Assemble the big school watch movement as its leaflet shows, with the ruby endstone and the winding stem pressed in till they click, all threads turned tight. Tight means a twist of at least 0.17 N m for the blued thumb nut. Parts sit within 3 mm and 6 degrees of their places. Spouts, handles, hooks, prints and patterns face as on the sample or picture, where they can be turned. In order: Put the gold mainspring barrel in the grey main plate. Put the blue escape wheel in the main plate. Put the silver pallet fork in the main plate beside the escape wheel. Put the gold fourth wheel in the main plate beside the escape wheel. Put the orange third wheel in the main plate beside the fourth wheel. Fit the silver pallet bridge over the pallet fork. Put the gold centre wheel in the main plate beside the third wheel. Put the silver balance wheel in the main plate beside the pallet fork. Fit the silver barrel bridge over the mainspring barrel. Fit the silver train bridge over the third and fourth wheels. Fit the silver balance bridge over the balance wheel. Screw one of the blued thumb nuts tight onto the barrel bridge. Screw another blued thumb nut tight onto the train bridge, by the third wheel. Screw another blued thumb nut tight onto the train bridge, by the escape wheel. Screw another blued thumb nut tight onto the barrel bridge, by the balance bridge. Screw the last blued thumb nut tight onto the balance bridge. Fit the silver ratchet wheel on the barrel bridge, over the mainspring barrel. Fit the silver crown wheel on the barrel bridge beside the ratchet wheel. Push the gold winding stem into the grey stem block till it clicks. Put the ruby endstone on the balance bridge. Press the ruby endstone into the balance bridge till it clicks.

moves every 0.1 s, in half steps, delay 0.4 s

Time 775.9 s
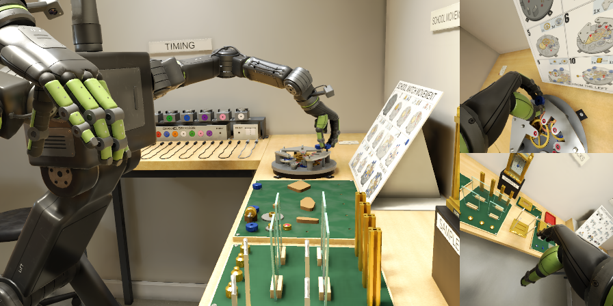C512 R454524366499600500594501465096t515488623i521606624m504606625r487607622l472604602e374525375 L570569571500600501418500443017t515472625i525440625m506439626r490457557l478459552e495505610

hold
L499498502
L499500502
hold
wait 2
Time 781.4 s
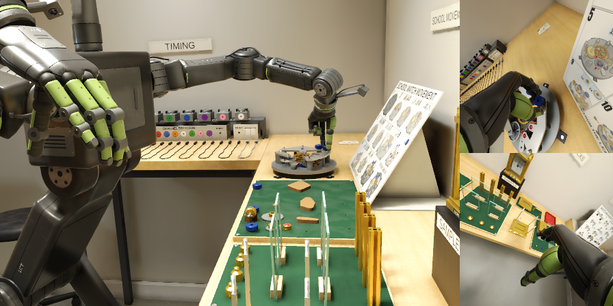C512 R454525366499600500594501465096t515488623i521606624m504606625r487607622l472604602e374525376 L570571571501600501514501401024t516473625i523434626m506433625r490459566l479461560e513508586

L500496503500474500500
hold
L497498503
Lt499496500i500505500m500503501
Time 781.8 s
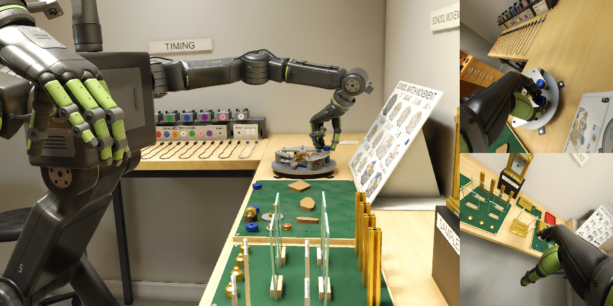C512 R454525366499600500594501465096t515488623i521606624m504606625r487607622l472604602e374525375 L570571570499600501578501438024t516473625i523434626m506433625r490459566l479461560e518510572

Lt499494500i500507500m500504501
Li500507500m500505500
L499498502500506500500t500500499i500502499m500506499
L499498502500516500500m500504499
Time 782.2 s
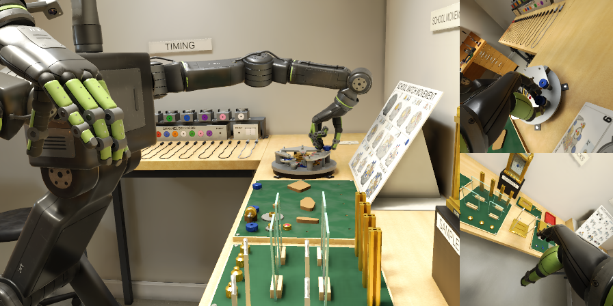C512 R454524366499600500594501465096t515488623i521606624m504606625r487607622l472604602e374525375 L570571571499600501581501442024t516473625i523434626m506433625r490459566l479461560e519510571

L499500502500546497500t501493498i499506498m500502499l500500499
L499498502500582497500t501489498i499508499m500502499r500500497l501500498e482468555
L499498502500602500500t500488498i499508498m500503498l501500497
L499498502500606500500i499508498m500504498r500500497e468468564
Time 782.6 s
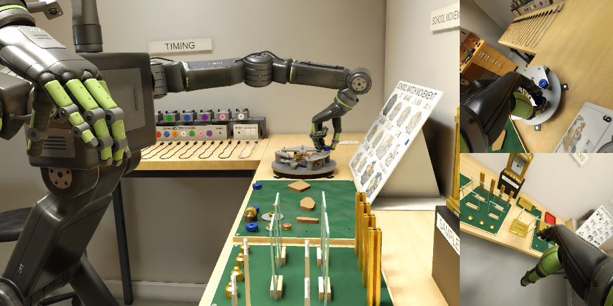C512 R454524366499600500594501465096t515488623i521606624m504606625r487607622l472604602e374525375 L570571571499600501580502440018t515471625i524438627m506437626r490459566l479461560e518510572

L499498502500604500500t501488497i499508497m500505498r500500497l501500497
L497498500500604500500
L497500500500604500500r500500497l500500498
L497500500500606500500r500500497l500500498
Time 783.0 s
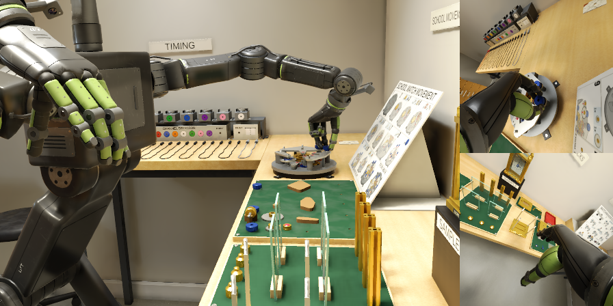C512 R454524366499600500594501465096t515488623i521606624m504606625r487607622l472604602e374525376 L570571571500600501539501408017t515470625i524439626m506438626r490459564l479461558e515505582

L499498502500606500500
L499498502500606500500t501489497i498507498m500504498r499499497l500499498
L497498500498604499500t501488497i498508498
L497498500498604499500
